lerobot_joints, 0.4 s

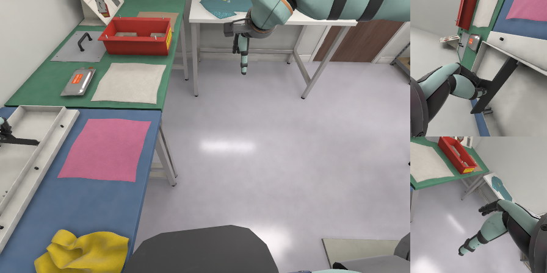R joints 109 63 -92 103 -126 76 -131, 555 -152 294, 0 0 -100, 100 0 0, 81, tips 13 -10 103, 18 89 104, 3 89 105. L joints 21 56 7 71 66 -64 -12, 524 610 85, 9 37 -93, -99 17 -3, 0, tips 13 -34 104, 18 -45 105, 3 -45 105. Torso joints 280. Base. Camera 114 -6 577, 57 -7 -82, -11 -99 1
{"right_j1.pos": 108.8, "right_j2.pos": 62.5, "right_j3.pos": -92.1, "right_j4.pos": 103.1, "right_j5.pos": -126.3, "right_j6.pos": 76.0, "right_j7.pos": -131.1, "right_grip.pos": 100, "right_thumb_x.pos": 12.6, "right_thumb_y.pos": -10.3, "right_thumb_z.pos": 103.3, "right_index_x.pos": 17.8, "right_index_y.pos": 89.0, "right_index_z.pos": 104.3, "right_middle_x.pos": 3.4, "right_middle_y.pos": 89.5, "right_middle_z.pos": 105.3, "left_j1.pos": 20.7, "left_j2.pos": 55.7, "left_j3.pos": 6.9, "left_j4.pos": 70.9, "left_j5.pos": 66.2, "left_j6.pos": -64.2, "left_j7.pos": -12.4, "left_grip.pos": 0, "left_thumb_x.pos": 13.3, "left_thumb_y.pos": -33.8, "left_thumb_z.pos": 104.4, "left_index_x.pos": 18.2, "left_index_y.pos": -45.1, "left_index_z.pos": 105.5, "left_middle_x.pos": 2.7, "left_middle_y.pos": -45.2, "left_middle_z.pos": 105.0, "t1.pos": 280.1, "forward.pos": 0.0, "left.pos": 0.0, "turn_left.pos": 0.0}

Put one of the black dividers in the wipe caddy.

{"right_j1.pos": 108.8, "right_j2.pos": 62.6, "right_j3.pos": -92.1, "right_j4.pos": 103.1, "right_j5.pos": -126.3, "right_j6.pos": 76.0, "right_j7.pos": -131.1, "right_grip.pos": 100, "right_thumb_x.pos": 12.6, "right_thumb_y.pos": -10.2, "right_thumb_z.pos": 103.3, "right_index_x.pos": 17.8, "right_index_y.pos": 89.0, "right_index_z.pos": 104.3, "right_middle_x.pos": 3.4, "right_middle_y.pos": 89.5, "right_middle_z.pos": 105.3, "left_j1.pos": 22.4, "left_j2.pos": 54.7, "left_j3.pos": 6.8, "left_j4.pos": 65.1, "left_j5.pos": 69.7, "left_j6.pos": -62.7, "left_j7.pos": -17.2, "left_grip.pos": 0, "left_thumb_x.pos": 17.1, "left_thumb_y.pos": -61.2, "left_thumb_z.pos": 90.2, "left_index_x.pos": 15.7, "left_index_y.pos": -25.2, "left_index_z.pos": 95.2, "left_middle_x.pos": 3.5, "left_middle_y.pos": -36.2, "left_middle_z.pos": 100.0, "t1.pos": 280.1, "forward.pos": -0.1, "left.pos": 0.0, "turn_left.pos": 0.0}
